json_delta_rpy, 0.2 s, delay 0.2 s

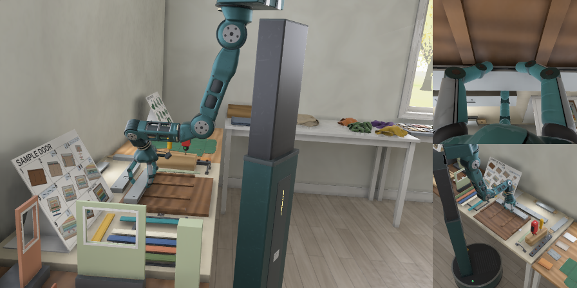R 387 95 843, 1 0 -100, -3 100 0, 58, tips 0 -34 151, 27 16 152, -39 23 152. Base. Camera -612 1171 1379, 51 -83 -24, -84 -54 7

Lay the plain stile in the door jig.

{"arm": {"position": {"x": 0.3, "y": 0.2, "z": -2.1}, "rotation": {"roll": -0.1, "pitch": 0.1, "yaw": 0.1}, "grip": 0.29}}
